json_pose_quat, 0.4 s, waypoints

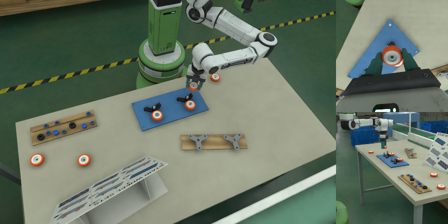R 628 -134 105, 0 0 -100, 60 80 0, 54. Base. Camera 1233 -616 1041, -46 27 -85, 38 92 8
{"arm": {"position": [0.628, -0.134, 0.105], "rotation": [0.001, -0.318, -0.948, 0.000], "gripper": 0.054}, "base": [0.000, 0.000, 0.000]}

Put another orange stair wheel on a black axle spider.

{"arm": {"position": [0.627, -0.133, 0.068], "gripper": 0.044}}
